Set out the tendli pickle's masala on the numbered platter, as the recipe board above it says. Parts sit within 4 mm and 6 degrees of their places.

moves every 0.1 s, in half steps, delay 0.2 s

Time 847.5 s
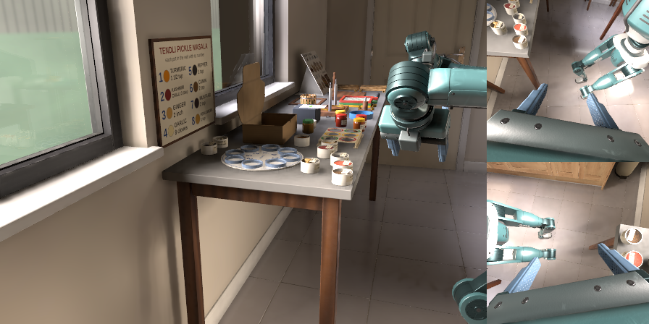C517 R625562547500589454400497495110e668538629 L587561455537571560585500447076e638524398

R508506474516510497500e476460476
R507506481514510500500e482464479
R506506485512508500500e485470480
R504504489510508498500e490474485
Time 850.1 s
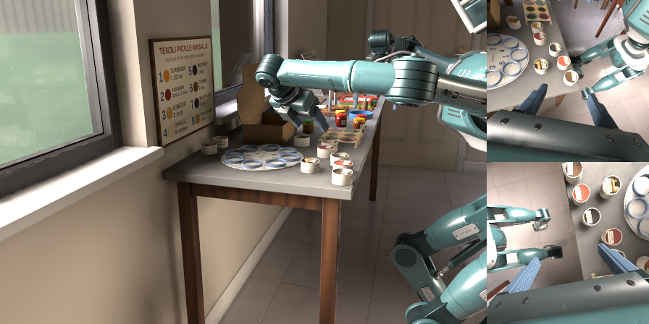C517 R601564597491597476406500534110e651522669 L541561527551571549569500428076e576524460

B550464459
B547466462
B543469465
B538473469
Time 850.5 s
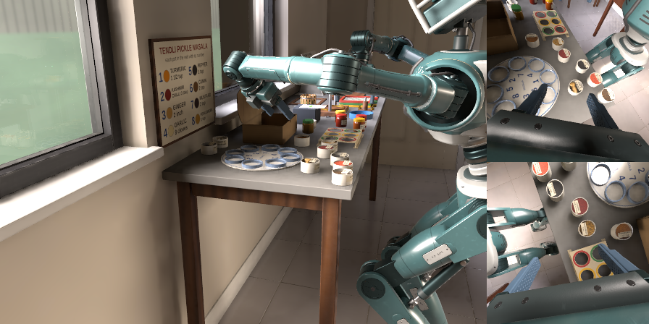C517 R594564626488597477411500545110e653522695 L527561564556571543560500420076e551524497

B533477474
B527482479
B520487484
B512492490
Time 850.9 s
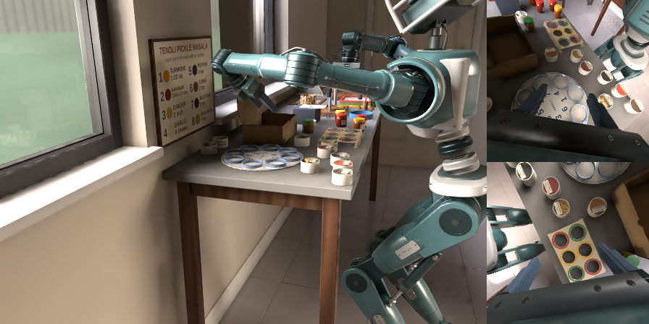C517 R591564654486597478416500554110e656522714 L517561600561571536551500414076e535524526

B505496496
hold
hold
hold
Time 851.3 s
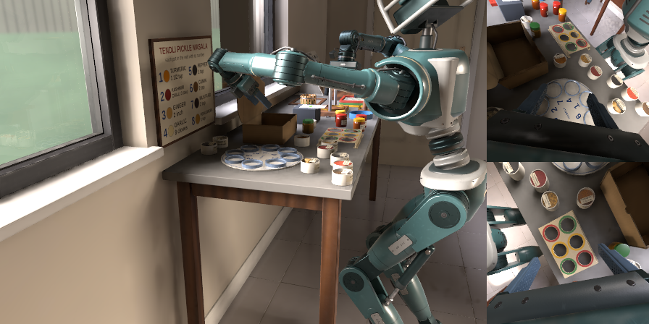C517 R590564663485597479418500557110e657522720 L515561611562571534548500413076e531524537

hold
R493508481500500500466 L482508517500490500500
R486514462 L463514536500480500500
R481518454 L454518544500472500500
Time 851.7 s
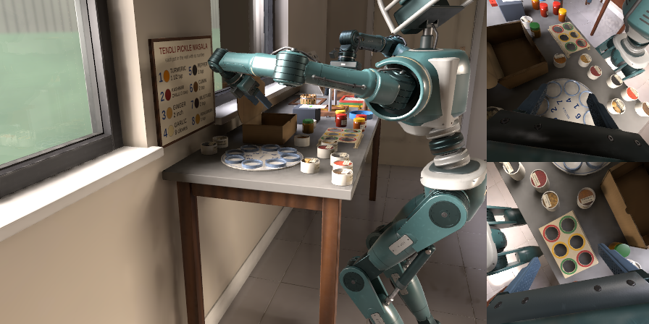C517 R591564663485597479418500557110e657522720 L515561611562571534549500413076e531524536

R481518454 L454518544500468500500
R483518454 L454518544500466500500
R481516454 L455518546500464500500
R481516456 L454518544500464500500
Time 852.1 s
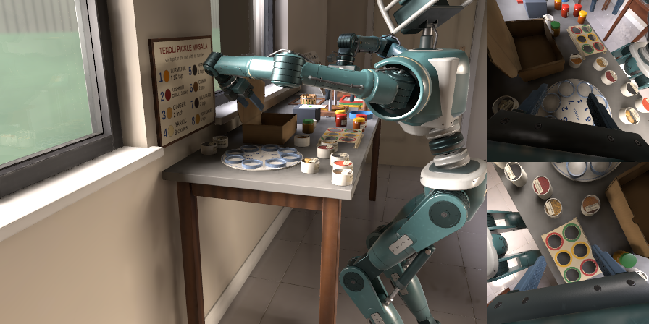C517 R587567654485597479418500557082e648521718 L506564619554571545564500423076e529526542

R481518456 L454518542500464502500e499500516
R481518456 L454518542500464502500
R481518456e458492476 L454518542500464502500
R481520456 L454520542500466500500
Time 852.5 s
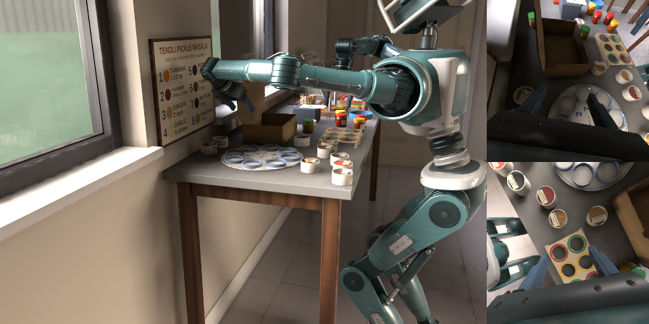C517 R583571644485597479418500557076e639520714 L496568628541571557582499442076e529527546

R483520456 L454522540502466500500
R483522456 L454524540502464500500
R483522456 L455526538500464502500
R483524458 L457530535500466502500
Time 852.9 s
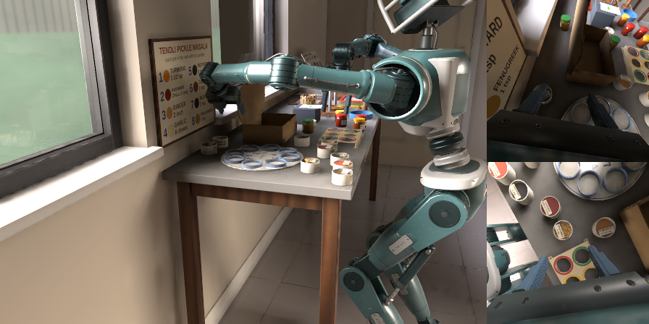C517 R579575635485597479418499557076e629519708 L486572637525571566594499465076e528529551

R483526460 L459534533500466500500
R485532468 L468538525500468500500
R490534475 L478538516500472500500
R494526487 L489528508500482500500
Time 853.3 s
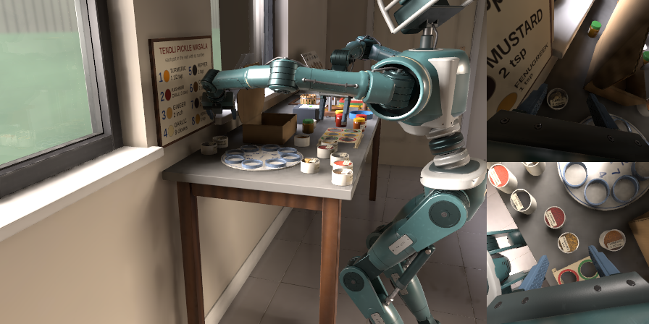C517 R575580626485597479418499557076e621521702 L477579645507571570600500490076e528531556

R497516496 L496518503500492500500
R500508500500500498500 L500508500
hold
hold
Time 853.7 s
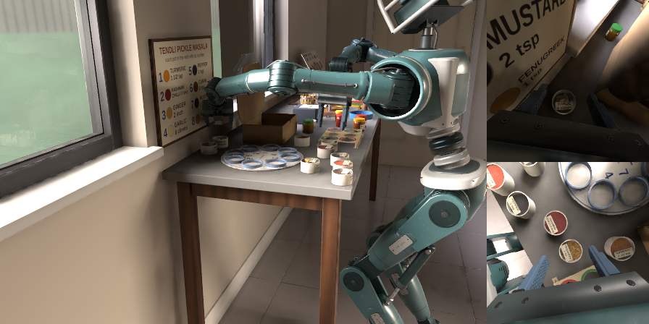C517 R574586622485597479418499557076e617523699 L474585647497571571600500504076e528533556

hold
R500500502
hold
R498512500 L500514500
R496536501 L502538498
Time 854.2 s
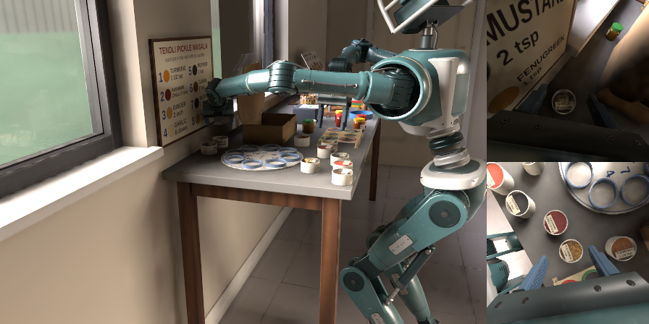C517 R574586622486597479418500557076e617524699 L474585647497571571600500504076e528533556

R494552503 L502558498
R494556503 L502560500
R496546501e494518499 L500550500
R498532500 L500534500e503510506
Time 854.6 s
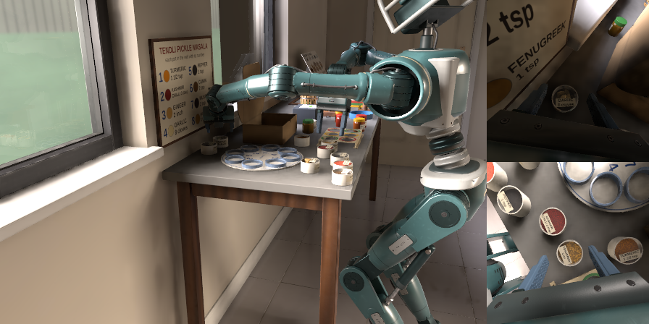C517 R573591623486597479418500557076e616527699 L474590647497571571600500504076e527537556

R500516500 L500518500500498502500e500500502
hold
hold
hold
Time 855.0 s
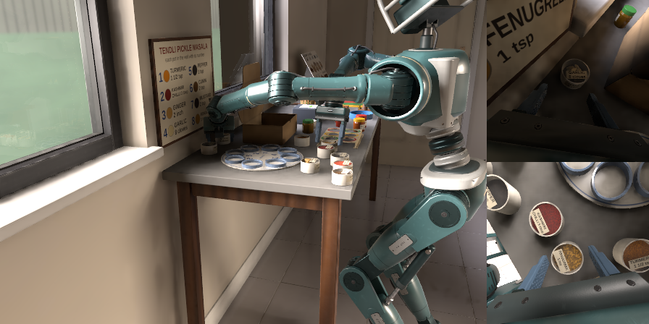C517 R572600623486597479418500557076e615530699 L474600647497571571600500505076e527540557

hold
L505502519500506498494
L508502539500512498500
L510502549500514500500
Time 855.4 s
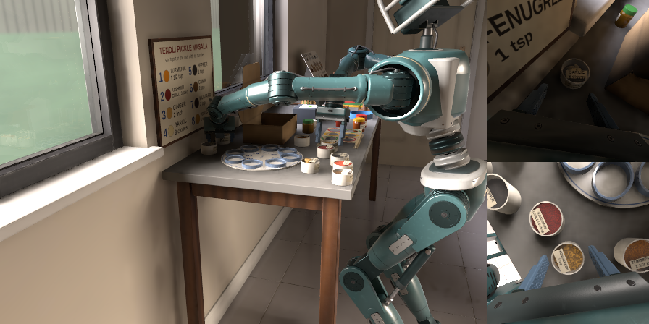C517 R573600623486597479418500557076e615530699 L474600647496571571600500505075e527540557

L507500545500512502500
L503500534
L501500522500502500500
L502500510
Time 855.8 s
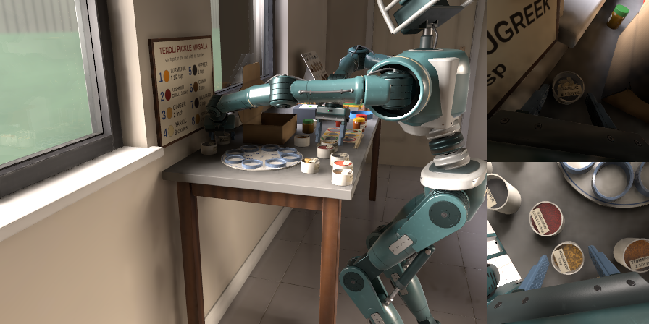C517 R573600623486597479418500557076e615530699 L476600656503571571600500496070e529544568

L501500504
hold
hold
R500500500498500500477 L500500500500500500483
hold
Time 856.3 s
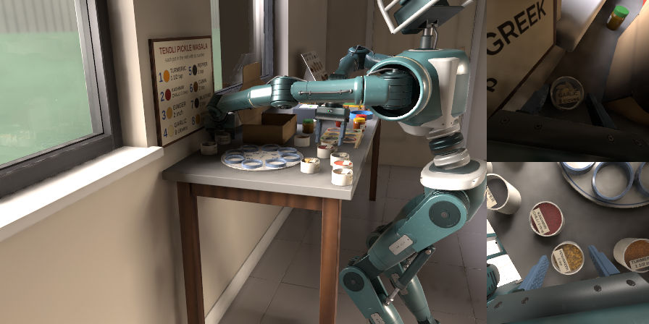C517 R573600623486597479418500557076e615530699 L476601659503571571600500495070e530545572

hold
hold
hold
L500500500500500500494
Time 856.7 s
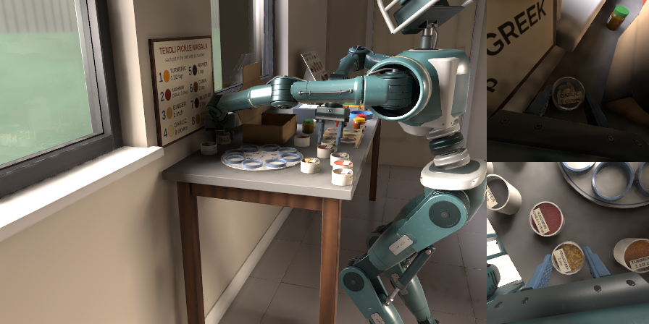C517 R573600623485597478418500557058e615530699 L476600659503571571600500495057e530545572

R500498500500500500495 L500498498
R500486500 L502486486
R500470500 L501472469
R500462500 L502458449500502500500
R500460500 L506452434
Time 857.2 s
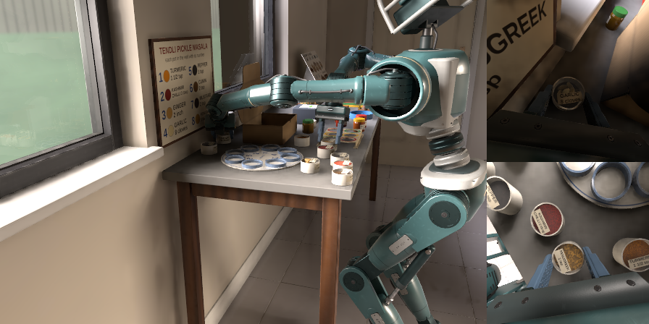C517 R573598623486597478418501557057e615530700 L476599657503571571600500495057e529544570

R500462500 L523448427
R500462500 L543452426500504500500
R500464500 L566462433500512500500e511458403
R500464500 L581472438500520498500e516468412
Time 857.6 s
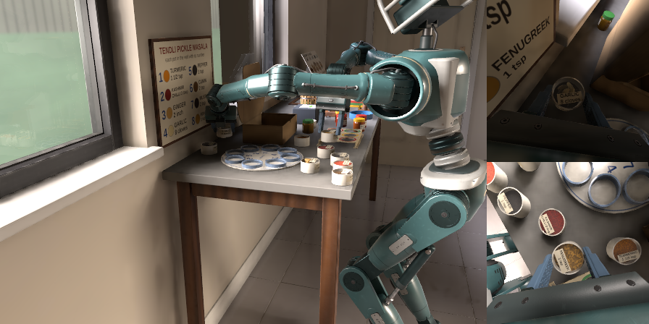C517 R572590623485596478418500557057e616526700 L480589643504571571600500494057e527535553

R500462500502500500500 L593478447500524498500
R500464500 L595484450500526498500
R500478498 L598486454500526500500
L600490456500526500500
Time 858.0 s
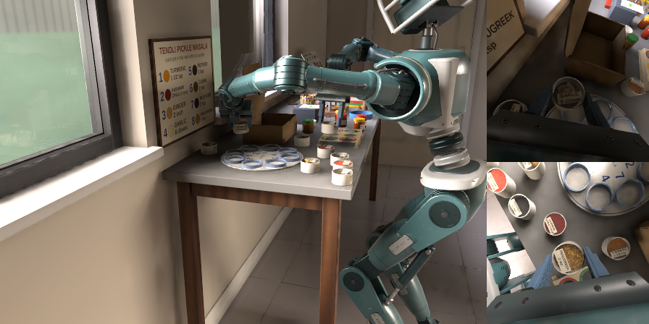C517 R573582623486597479418500557057e617522699 L497583630513570570598500481057e531528534

L603494457498524498500e523498444
L599498458498524498500e524500448
L595504461500526500500e521506456
L585512464500526500500e517512465
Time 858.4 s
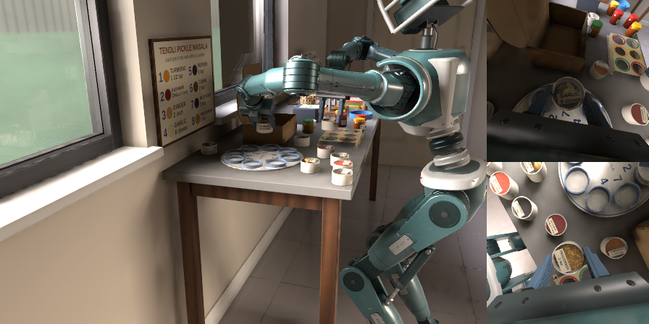C517 R572580623486597479418500557057e618521699 L516581622524571567594500466057e536528520

L565522473500526498500e507512483
L544526483500524498500
L525524492500516500500
L512516496500506500500
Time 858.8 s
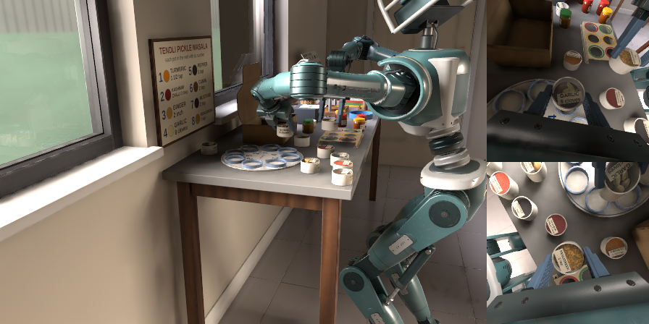C517 R572580623486597479418500557057e617521699 L534584615537571560585500447057e539530512

hold
L500502500
L500500500500500500500
L500500500
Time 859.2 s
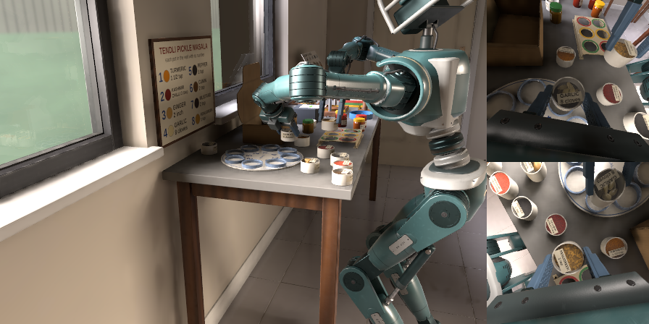C517 R572580623486597479418500557057e618521699 L537587614540571558582500443057e539531513

L498502500
L494518499
L491534497
L493540497
L496536499
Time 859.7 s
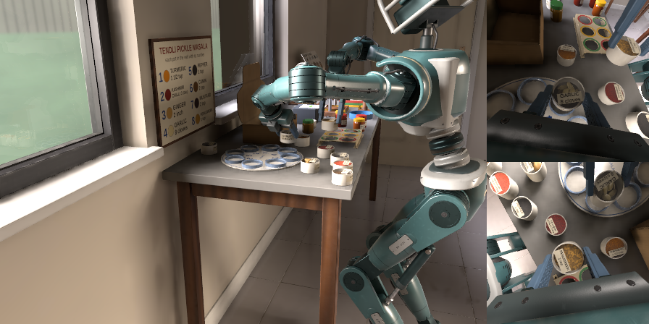C517 R572580623486597479418500557057e618521699 L536589614540571558582500443057e538532513

L498528498
L498520500
L500514500
L500508500
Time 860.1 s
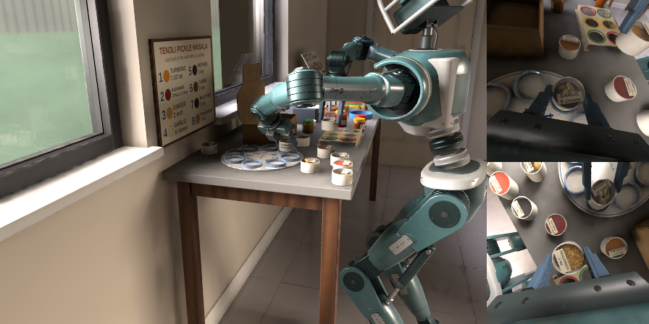C517 R572580623486597479418500557057e618521699 L535597613540571558582500443057e538534514

L500504500
hold
hold
L500500500500500500519
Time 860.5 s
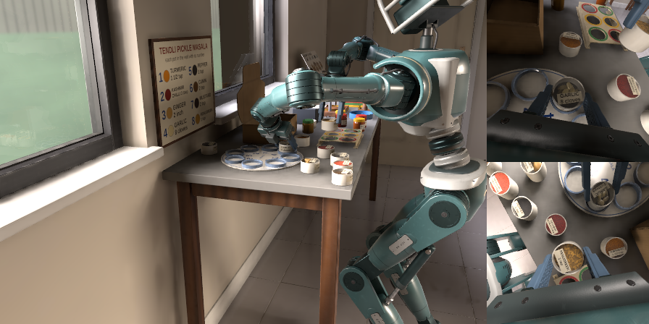C517 R572580623486597479418500557057e618521699 L535598613540571558582500443057e537535515

hold
hold
hold
hold
hold
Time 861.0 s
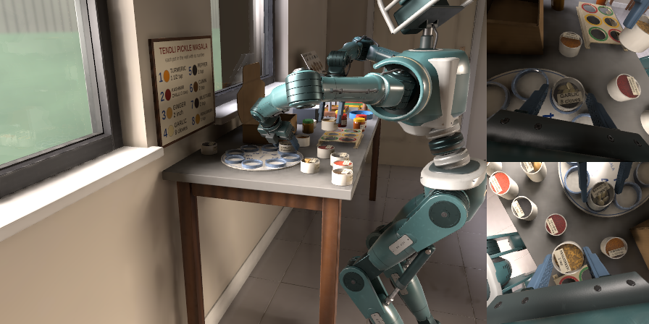C517 R572580623486597479418500557057e618521699 L535598613540571558582500443076e537535515

R497498505500502500500 L500494500
R480494517500510500500 L502474500498502500500
R460488531500518500500 L504450499496504503500e505476495
R444484543500524500500 L516438499491512508500e503466504
R435482551500526502500 L530440499486518512500e499462516
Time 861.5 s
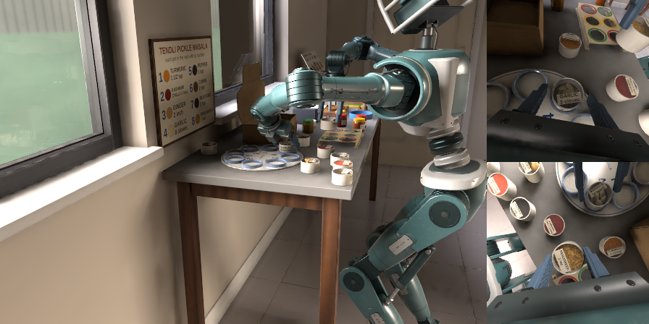C517 R572580624485597479419500558057e618521699 L535597613540571558582500443076e537534514

R430482554500526502500 L547450503482522515500e497458521
R432482553500526502500 L561464504482524515500e496458525
R432482553500526502500 L572476505484522515500e497458529
R433482551500524500500 L572482505488520512500e497460531
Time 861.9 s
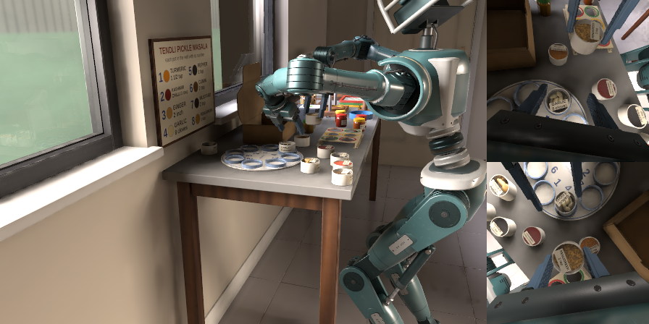C517 R558576635481597482432500573057e618520700 L542584613540579546575501434076e537526517

R448486541500516500500 L558488505491512508500e498472525
R464490526 L541494506496506503500e498484514
R482494513500502502500 L523498502
hold
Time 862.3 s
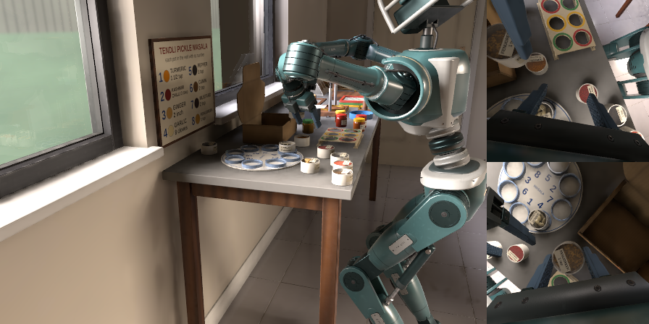C517 R544573645479597486445500583057e616520698 L556579615538586533565500424076e537518523

L500500500500500500500
L500500500
B500500501
B500500508
B500501520
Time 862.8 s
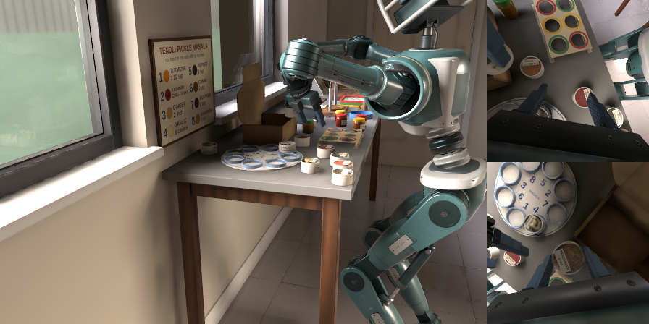C517 R542572647478597486445500584057e616520697 L558579615538587532564500424076e537517524

B500501535
B501501549
B501501560
B502502568
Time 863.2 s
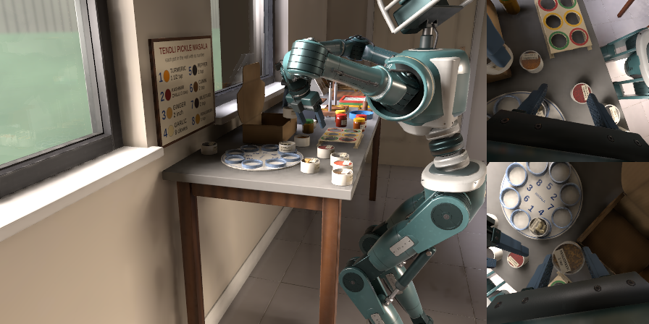C517 R539572641479597485441500581057e610520695 L557579610536587534569500427076e541517517

B502502572
B502502574
B501502572
B501502567
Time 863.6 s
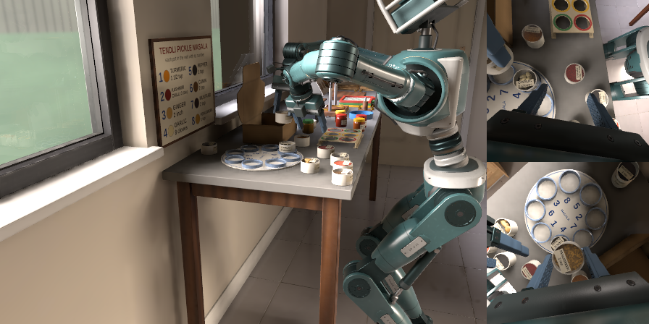C517 R531572619482597481426500568057e590520686 L554579592529587541581500442076e556518498

B501501559
B501501548
R500500502 B501501535
B500500521
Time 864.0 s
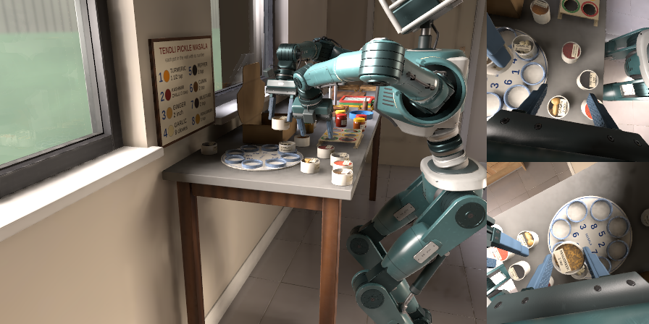C517 R527572597486597478415500553057e571520672 L555579575521587545591500458076e576518481

hold
hold
hold
hold
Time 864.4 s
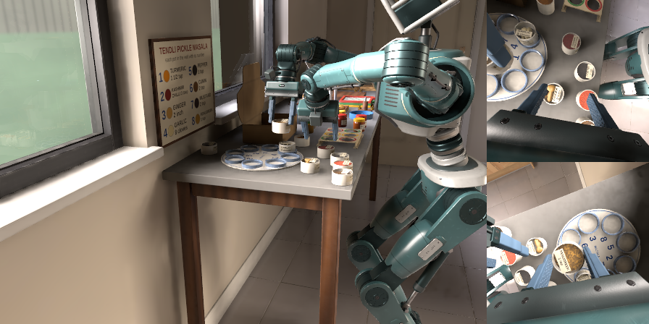C517 R527573586488597477411500545057e565520666 L557579566517587547594500466076e584518476

hold
hold
R474504504500508500500 L516502512500506500500
R446508507500518500500 L534504525500510500500
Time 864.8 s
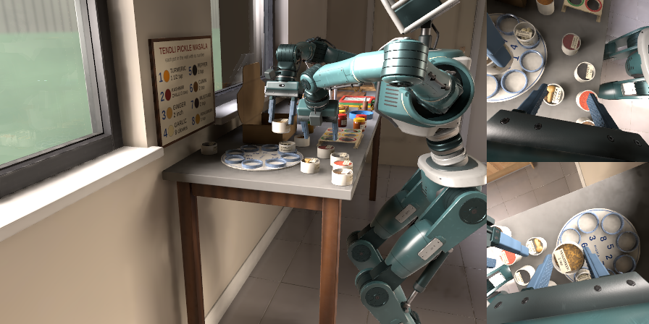C517 R527572586488597477411500545057e566520666 L557579566517587547594500466076e584518476

R423514510500522500500 L542508532500514500500
R410516510500520500500 L539508530500514500500
R407518511500520500500 L539508528500514500500
R407522511498520502500 L539510528500512500500
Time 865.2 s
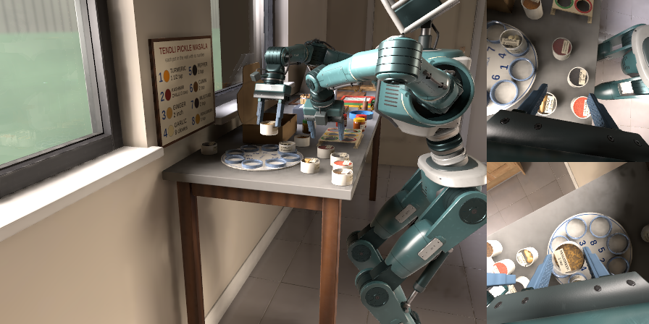C517 R515575588486597479417500556057e564522663 L564580572521587545591500459076e581517479

R410526510498520502500 L539514528500512500500
R417530511500522502500 L537518529502514500500e478490528
R438532508500522502500 L530524524502514500500e476498528
R460532504500520502500 L523528517500512500500e477504524
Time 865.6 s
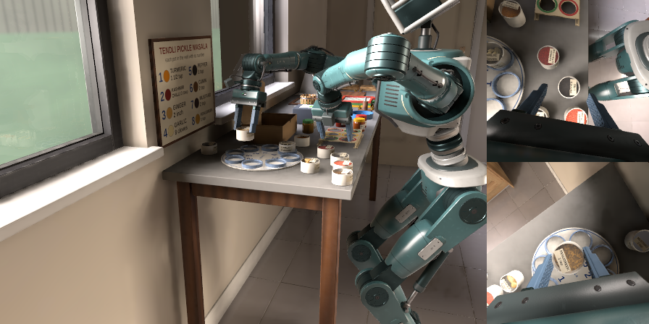C517 R498579590484597480425501566057e562528652 L571582577524587543587500451076e577515483

R480524501500512502500 L513526508500508500500e484508515
R494516501500506500500 L506518501
R500508500 L500508500500502500500
hold
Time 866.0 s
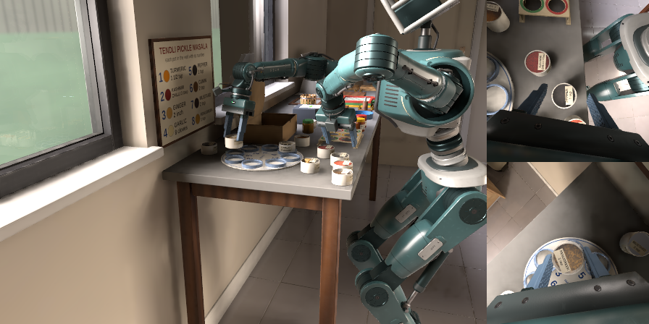C517 R488586591480597483435500576057e561533643 L576588581528587541583500444076e572515488

hold
hold
R503516504 L498518498
R503534508 L495536497
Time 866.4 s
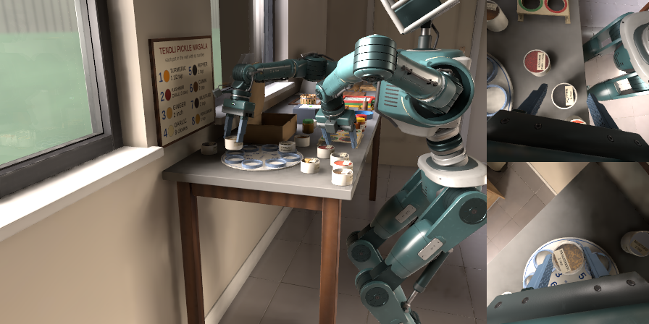C517 R488587591481597483435500576057e561534643 L576589581528587541582500443076e572516489

R501540508 L494542499
R501534506 L496538501
R501528504 L498530500
R500520502 L500522500
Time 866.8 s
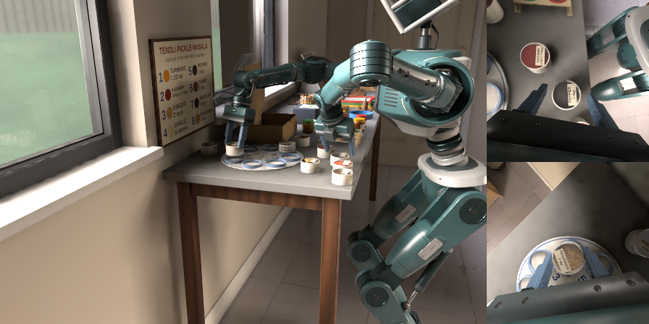C517 R489594593481597483435500576057e561536645 L575596581529587541582500443076e570519489

R500514500 L500514498
R500508498 L500508500
R500504498 L500504500
hold
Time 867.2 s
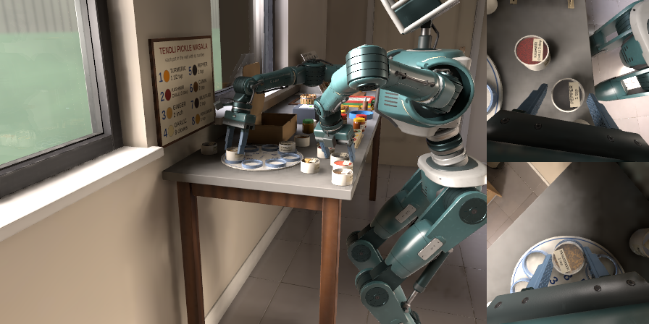C517 R489598593481597483435500576057e561538645 L575600580529587541582500443076e568521490

R500504498500500500500
hold
R500504498500500500519 L500500500500500500477
hold
R500502498
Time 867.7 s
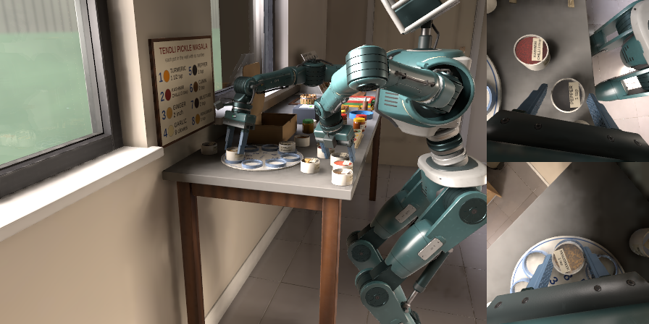C517 R489598593480597483435500576057e561538645 L575601581528587541582500443076e568521491

L500498500
hold
hold
R500494500 L498500500500500500495
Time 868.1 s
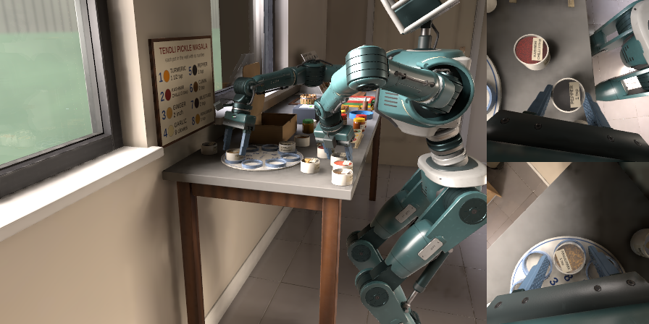C517 R489598593480597483435500576076e561539645 L575601580528587541582500443057e568521491

R500474502500502500500
R505452503502504498500 L500500500
R525440514503508495500
R549442527503512495500 L500496500
